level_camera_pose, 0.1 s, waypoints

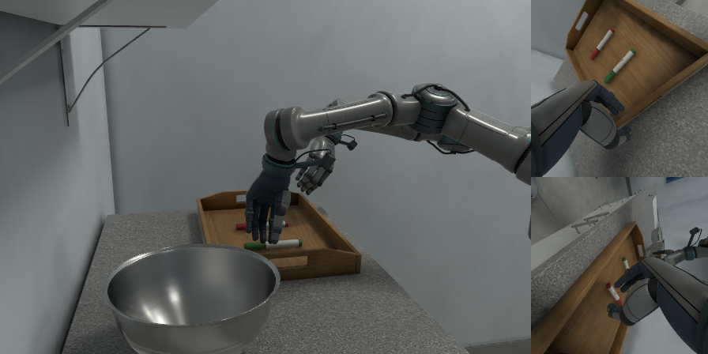R 110 352 1251, -60 80 5, 10 14 -98, 32, tips 15 24 122, 21 71 123, 4 71 123, -12 71 119, -28 73 108. L 13 358 899, -9 91 -40, 25 -37 -89, 32, tips 15 -24 122, 21 -71 123, 4 -71 123, -12 -72 120, -27 -73 108. Camera 455, 0 25 97, 100 0 0
R528588563440580505510514402032t500500500i500500500m500500500r500500500l500500500 L503590475491591460525463411032t500500500i500500500m500500500r500500500l500500500

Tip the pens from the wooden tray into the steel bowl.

R527589563440580506510514401032l500501500 L503591475491591460525463411032
